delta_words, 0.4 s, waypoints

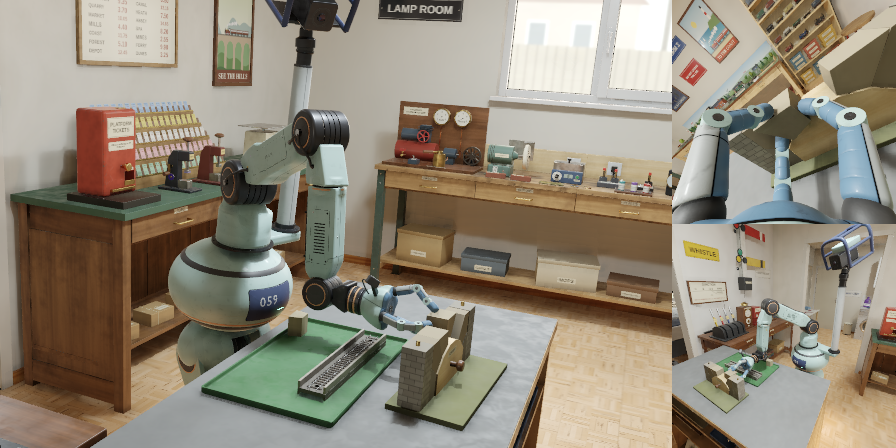R 226 500 1372, 89 4 -45, -19 93 -31, 38, tips 0 -22 144, 26 12 146, -27 13 146. Base. Camera 615, 1 22 98, 100 -6 0

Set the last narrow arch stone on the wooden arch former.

R right 0 cw 1 open 22t500486502i509507500m490507500 B500500500
